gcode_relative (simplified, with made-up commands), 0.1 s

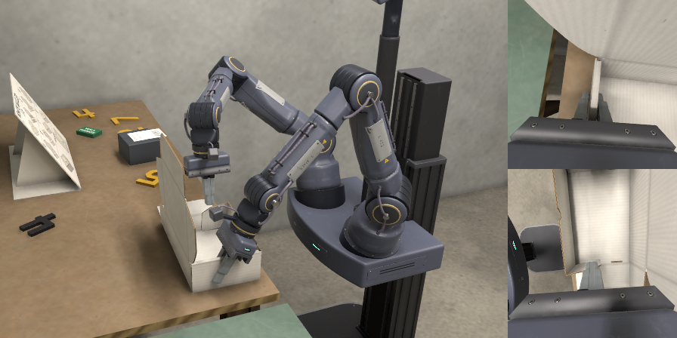R 474 -2 105, 1 17 -98, 100 -2 0, 0. L 535 226 36, 50 -1 -87, -1 -100 0, 14. Base. Camera 905 1285 844, -36 -83 -43, -92 39 2

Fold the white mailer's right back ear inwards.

T2 G91 G1 X-0.1 Y0.1 Z0.8
